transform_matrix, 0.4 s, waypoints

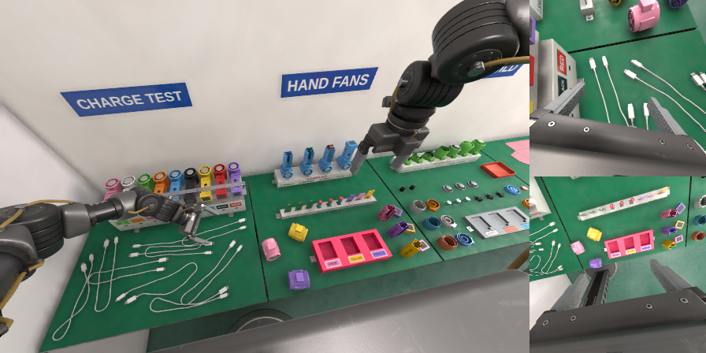R 414 -360 479, 0 0 -100, 0 -100 0, 110. L 517 139 105, -5 -59 -80, -92 33 -19, 110. Base. Camera 127 -14 838, 64 -12 -76, -18 -98 0
right matrix: 1.000 -0.001 0.000 0.414 -0.001 -1.000 0.001 -0.360 0.000 -0.001 -1.000 0.479; gripper: 0.110
left matrix: -0.382 -0.923 -0.048 0.517 -0.732 0.334 -0.594 0.139 0.564 -0.192 -0.803 0.105; gripper: 0.110
base: 0.000 0.000 0.000

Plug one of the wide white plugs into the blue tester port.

right matrix: 1.000 -0.001 0.001 0.414 -0.001 -1.000 0.000 -0.360 0.001 0.000 -1.000 0.479
left matrix: -0.057 -0.998 -0.038 0.493 -0.824 0.068 -0.562 0.174 0.563 0.000 -0.826 0.061
